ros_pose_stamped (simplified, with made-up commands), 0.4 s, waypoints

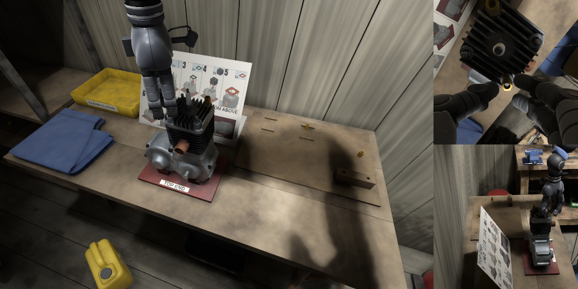R 500 218 303, 0 1 -100, -91 -41 0, 18, tips 0 -21 177, 15 20 178, -15 20 178. Base. Camera 133 15 606, 66 14 -74, 21 -98 0
pose: {position: {x: 0.5005, y: 0.2176, z: 0.3034}, orientation: {x: -0.841, y: 0.541, z: 0.002, w: 0.003}}
gripper: {position: 0.0179}
thumb: {thumb_x: 0.0000, thumb_y: -0.0206, thumb_z: 0.1766}
index: {index_x: 0.0152, index_y: 0.0195, index_z: 0.1775}
middle: {middle_x: -0.0152, middle_y: 0.0200, middle_z: 0.1785}
base: {forward: 0.0000, left: 0.0000, turn_left: 0.000}

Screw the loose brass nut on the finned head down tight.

pose: {position: {x: 0.4955, y: 0.2147, z: 0.3035}, orientation: {x: -0.988, y: 0.151, z: 0.004, w: 0.006}}
gripper: {position: 0.0017}
thumb: {thumb_x: 0.0000, thumb_y: -0.0118, thumb_z: 0.1767}
index: {index_x: 0.0152, index_y: 0.0125, index_z: 0.1785}
middle: {middle_x: -0.0152, middle_y: 0.0100, middle_z: 0.1785}
